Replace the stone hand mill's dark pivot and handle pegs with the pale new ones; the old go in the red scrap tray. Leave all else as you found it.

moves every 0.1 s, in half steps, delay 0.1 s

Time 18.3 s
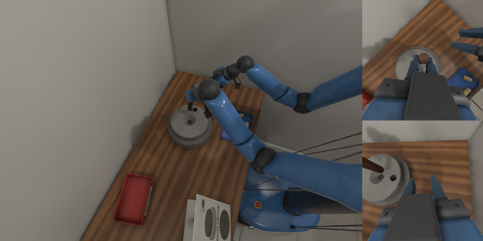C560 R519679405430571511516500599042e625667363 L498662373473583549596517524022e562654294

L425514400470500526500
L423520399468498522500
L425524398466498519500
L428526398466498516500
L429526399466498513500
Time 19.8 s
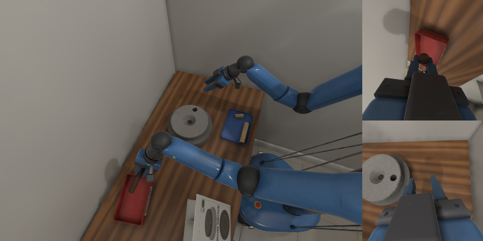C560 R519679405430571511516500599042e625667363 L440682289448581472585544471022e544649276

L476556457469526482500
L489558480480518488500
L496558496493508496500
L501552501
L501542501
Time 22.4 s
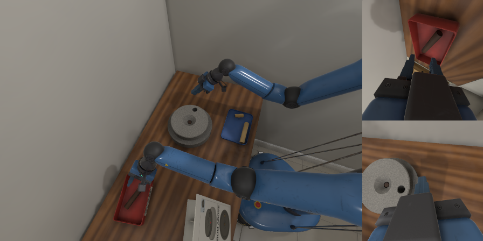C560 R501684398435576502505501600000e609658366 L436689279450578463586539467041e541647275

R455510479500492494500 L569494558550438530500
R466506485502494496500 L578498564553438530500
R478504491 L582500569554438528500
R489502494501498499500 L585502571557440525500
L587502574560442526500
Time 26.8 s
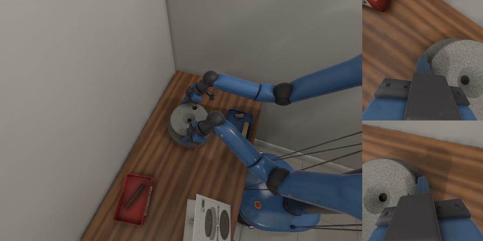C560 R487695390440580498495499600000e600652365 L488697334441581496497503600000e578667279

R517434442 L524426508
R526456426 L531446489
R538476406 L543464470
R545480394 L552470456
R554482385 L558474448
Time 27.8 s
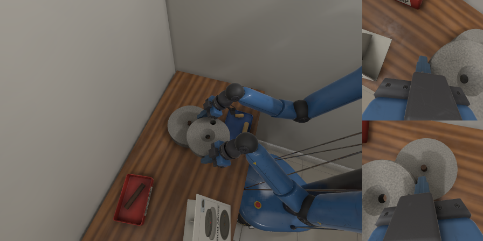C560 R510687358440580498495498600000e619665351 L511687302441580497498502600000e598673257

R556486391 L557484446
R554492394 L554492449
R545508408 L543508461
R534528423 L534528478
R523546443 L520546498
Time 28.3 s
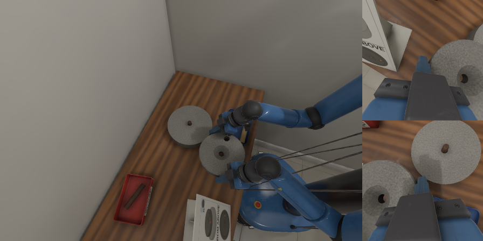C560 R523691339440580499495498600000e632670345 L525691283440580497498502600000e619671241

R511554456 L508554512
R505550465 L502548520
R504536469 L499536523
R504522469 L501520524
R504512469 L501508524
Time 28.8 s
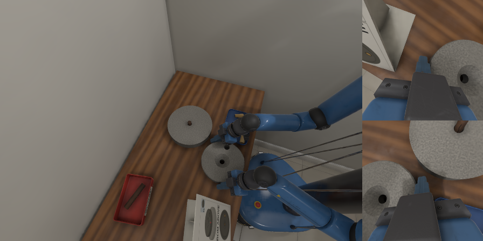C560 R525709336441580498495498600000e639672345 L527709280441580496498503600000e627668235

R504506472 L498504524
R504508472 L495504524
L494496525
R499494473
hold
hold
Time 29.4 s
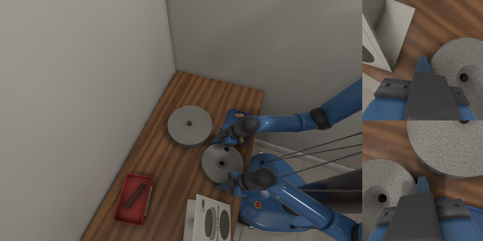C560 R525713336440580498494498600000e640672345 L528713280440580497498502600000e628668235

R499494484 L494492511
R497494497 L494490497
R497486508 L496484487
R498478518 L501480477
R500464517 L500466480
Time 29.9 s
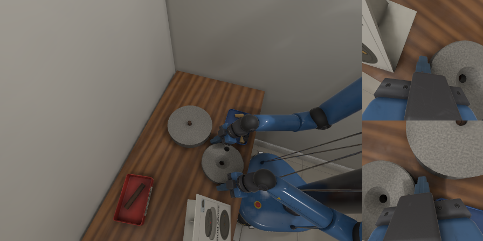C560 R525711337440580497495500600000e639672345 L527711279440580498497500600000e629668236

R500452511 L500452489
R501452507 L500452494
R500464506 L500462497
R500480503 L499480499
L499494499
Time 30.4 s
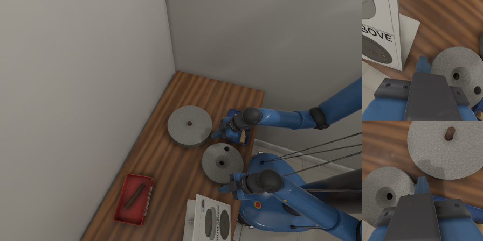C560 R525700340440580498496500600000e638672346 L527700276440580498496500600000e630667237

hold
hold
R510496507487514501532 L495496515503504500540
R524496516472530502500 L488492534506508500540
R538496525459546503500 L482488553508512500540
R544496532448558503500 L474486569508514500540
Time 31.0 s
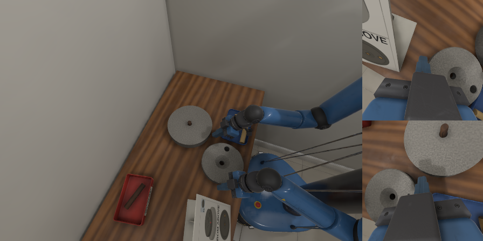C560 R527700341439579496507510599000e641672346 L526699280440580501499498600000e627668238

R549498537441564501500 L470488581507518499540
R550498538436566500500 L468490591506522497531
R551500537435568498500 L466490595504522499500
R549500537436570497500 L465490594501522499500
R549500537436570497500 L466490595500524497500
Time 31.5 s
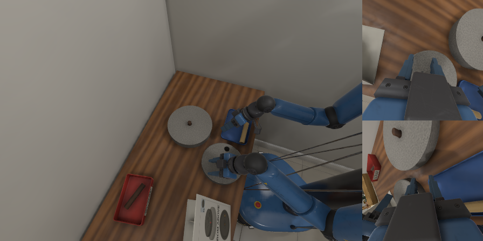C560 R541699351435575491558557557032e656674347 L517696303442580516516492598046e611673246

R550500538435568498500 L468492594499522499500
R550502538436568497500 L467492593499522499500
R547502538436570497500 L467490593499522499500
R546500537436570497500 L467490593497522500500
R547502538436568497500 L468492591497520500500
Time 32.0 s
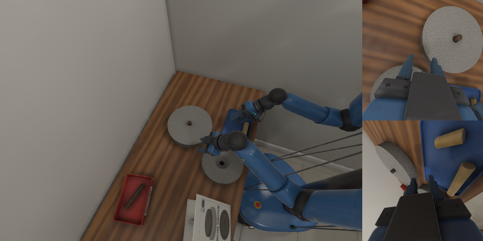C560 R553699361431572490572566479032e670672342 L508695326448581526535493593046e593673262

R547502538436570500500 L468492591496520498500
R546500537438570501500 L469492590494520500500
R544500535441566501500 L471492580496518501500
R540500534443562501500 L474494569496514501500
R533500526458548502500 L482496550496510501500
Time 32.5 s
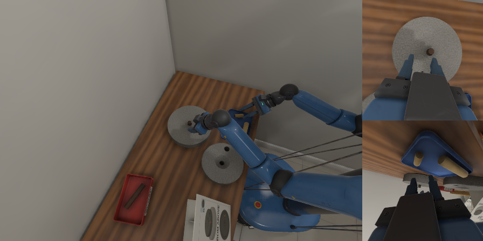C560 R567700372426567495527524407032e678670333 L499693354454583532553497584046e578667279

R522500518472532502500 L488496534496508501500
R511500509484518501500 L494498517
hold
hold
hold
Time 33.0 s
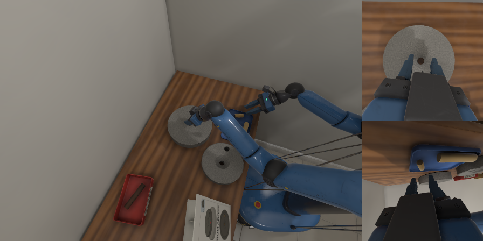C560 R573700377424565500500499400032e680668328 L495692362455583532558500581046e573663285

R496512498 L497510500
R490524498 L494522503
R486530497 L493528504
R486532497 L493530504
R487530498500502500500 L493526504
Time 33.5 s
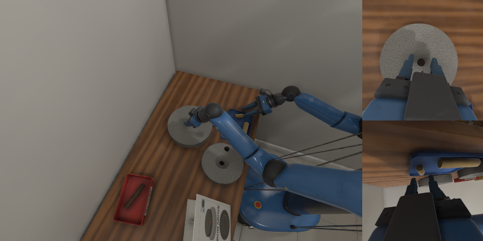C560 R570705376425566500500500400032e680669330 L494697363455583532558500581046e573663285

R490524498 L496522504
R494514494 L499512501
R499506493
R502506496
R501508499
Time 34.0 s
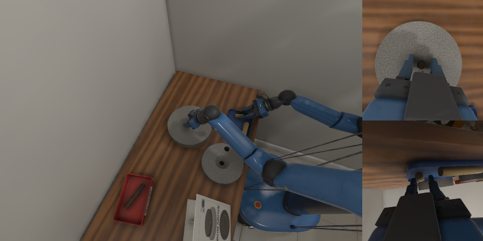C560 R568710375424566500499500400032e680669331 L493701363455583532558500581046e573663286

R500510500
R500510500
hold
R500500500
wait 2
R500500500500500500468 L500500500500500500460
L500500500500500500460
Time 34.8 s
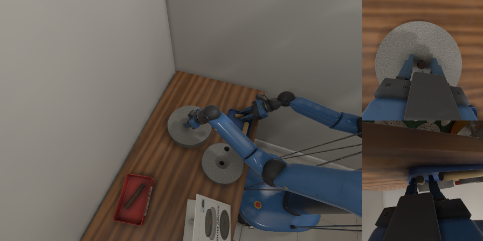C560 R568712375424566500499500400032e680669331 L493701363455583532558500581046e573663286

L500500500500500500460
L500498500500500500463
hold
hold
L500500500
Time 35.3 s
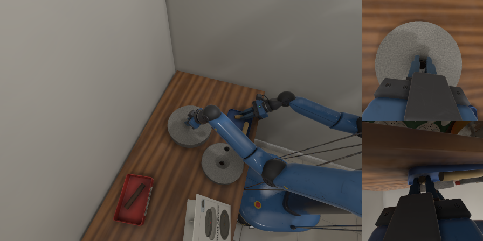C560 R568712375424566500499500400019e680669331 L493701363455583532558500581018e573663286

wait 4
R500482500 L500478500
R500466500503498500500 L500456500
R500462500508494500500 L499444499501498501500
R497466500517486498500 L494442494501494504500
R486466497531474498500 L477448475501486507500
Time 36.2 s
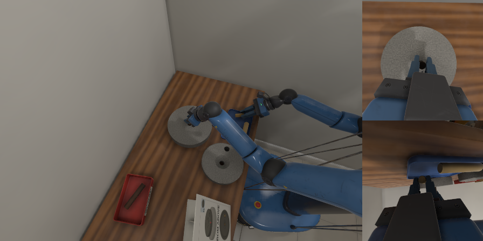C560 R568707375424566501501503400020e680669331 L493693363454583532558500582019e572662286

R472466494542462498500 L456460454500478511500
R458470490550454497500 L435474432498470513500
R442472489555450497500 L423484416497466511500
R431474486555448497500 L419490409497466511500
R427476484555448497500 L417494407495466513500
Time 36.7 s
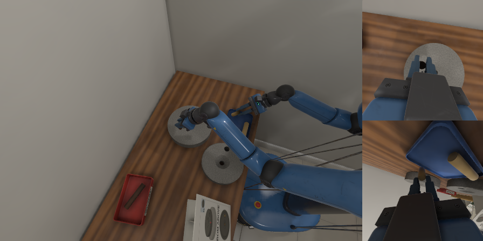C560 R559698373426567501537542417019e674671338 L480683348441578520538505592018e569662284

R421478484555448497500 L419496406494468511500
R418478484557448496500 L420498405496470510500
R416478484558450497500 L422498406496470510500
R414476482558452497500 L422500406494472511500
R413476481558452494500 L422500406495474513500
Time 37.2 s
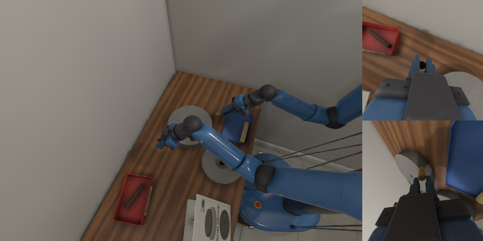C560 R537692369427569502567571477019e654674347 L457682322431572497507512599018e562660281

R411478482560452493500 L425500406497476511500
R413480484561454492500 L425502406496478510500
R416480484561456489500 L425506406494480511500
R420484485561456486500 L429512411494484511500
R425488485560456485500 L437520419496488510500
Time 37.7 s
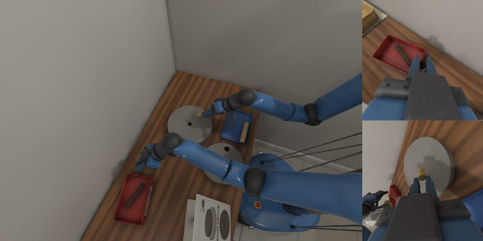C560 R512686364430571510566558547019e629669350 L436683296427564477484516597018e551655276

R437496489557458482500 L455532444496492507500
R452506493554460479500 L475544468494498503500
R473516498546468479500 L490552487
R492522500534476481500 L499554499
R500528500520486489500 L503550503
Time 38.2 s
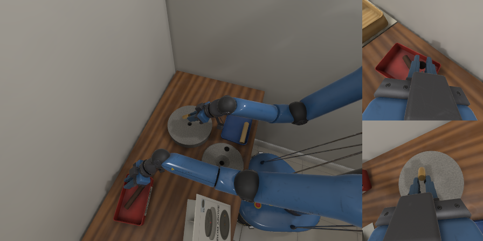C560 R496687361438575523545510589019e611662347 L425694282425559470477519595018e544650273

R500528500506496497500 L503540503
R500518500 L501522501
hold
hold
hold
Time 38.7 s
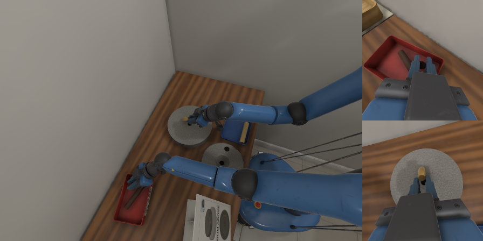C560 R496693361440576526540500592019e610661346 L425702282425560470477519596018e542648274

R501492499505500509500
R501484499508500517500
R504484499509500519500
R504488499508500517500
R503494497504500510500
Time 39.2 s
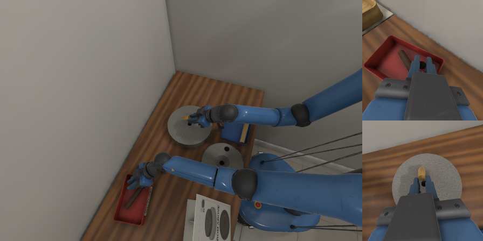C560 R497690361432567530540500592019e615664346 L425702282425560470477519596018e542648274

hold
hold
hold
R501492501507500516500
R503484500515500530500
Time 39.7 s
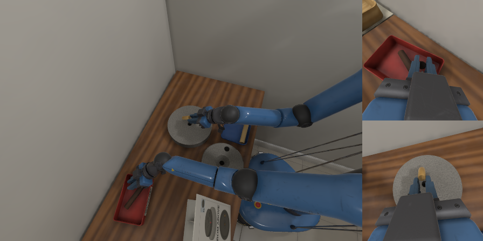C560 R497689361429563531540500592019e617665345 L425702282425560470477519596018e542648274

R506488500516500534500
R504494499513500531500
R503498497508500520500
hold
hold
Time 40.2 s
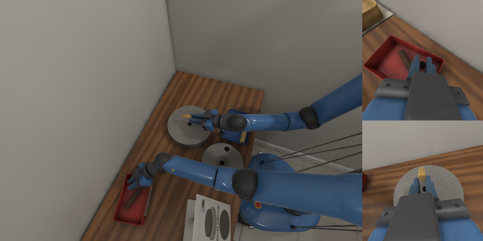C560 R498687360416540537540500591019e626669345 L425702282425560470477519596018e542648274

hold
R497504503504500507500
R493508504507500516500
R494512503508500517500
R496510501507500516500
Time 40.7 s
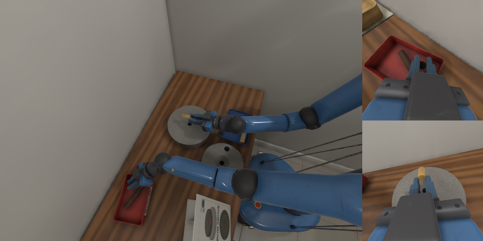C560 R497688361414534538540500591019e627669345 L425702282425560470477519596018e542648274

R499506499504500510500
R501502499
hold
hold
R499500501 L500500500500500500519
R497500503501500501500
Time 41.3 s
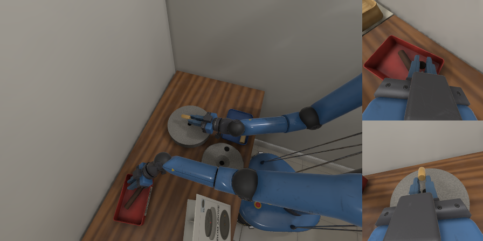C560 R496690361412526539540500591019e628669344 L425702282425560470477519596018e542648274

R496502504
R497506503500500503500
R499508501
R500510500
R500510500
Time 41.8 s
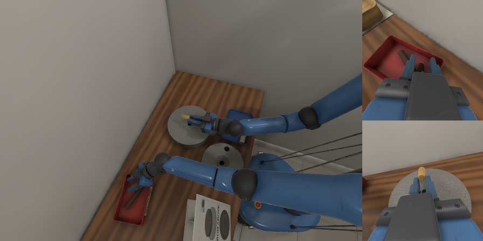C560 R495691362411525539540500591019e627669345 L425702282425560470477519596037e542648274

R500510500
R500510500
R500510500
R500510500
R500510500
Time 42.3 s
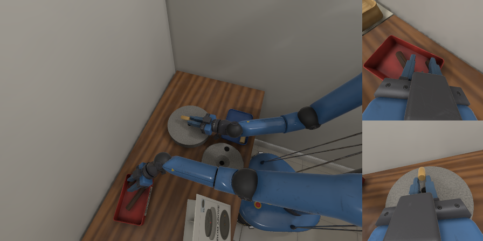C560 R495694362411525539540500591019e626669345 L425702282425560470477519596037e542648274

R501510499
R501510499
R501510501
R501506501
hold
